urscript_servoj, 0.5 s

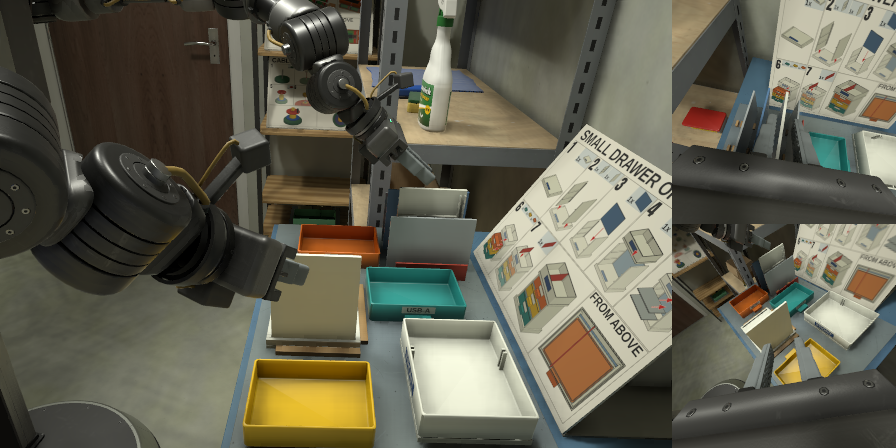R joints 73 46 -65 84 -54 15 -119, 656 -212 1063, 33 74 -59, 91 -40 0, 30. L joints 97 11 -116 64 -48 -29 -29, 805 170 1033, 75 13 -64, 15 -99 -2, 22. Torso joints 790. Base. Camera 766 -617 1332, -12 88 -46, 99 16 4
servoj([1.2675, 0.8041, -1.1428, 1.4681, -0.9413, 0.2580, -2.0721]) # right
rq_move(185) # right
servoj([1.6847, 0.1881, -2.0324, 1.1220, -0.8339, -0.5019, -0.5129]) # left
rq_move(204) # left
set_torso([0.790])
set_base([0.000, 0.000, 0.0000])

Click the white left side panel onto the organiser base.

servoj([1.2672, 0.8040, -1.1430, 1.4685, -0.9403, 0.2560, -2.0713]) # right
servoj([1.6142, 0.1456, -2.0620, 0.9840, -0.7541, -0.4750, -0.5770]) # left
set_base([0.000, 0.000, 0.0001])
